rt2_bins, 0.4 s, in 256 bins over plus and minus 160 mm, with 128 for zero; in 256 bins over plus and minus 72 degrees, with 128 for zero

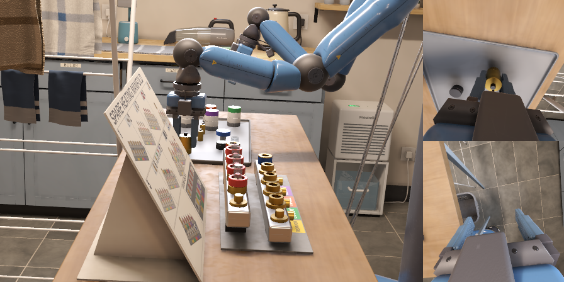R 518 -323 953, 34 0 -94, 0 -100 0, 94. L 646 338 897, 0 0 -100, 100 -7 0, 33. Base. Camera 576 1924 1338, 0 -96 -27, -100 -2 5

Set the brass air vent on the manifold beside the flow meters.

0 128 128 128 128 128 128 0 121 151 158 130 121 142 255 128 128 128
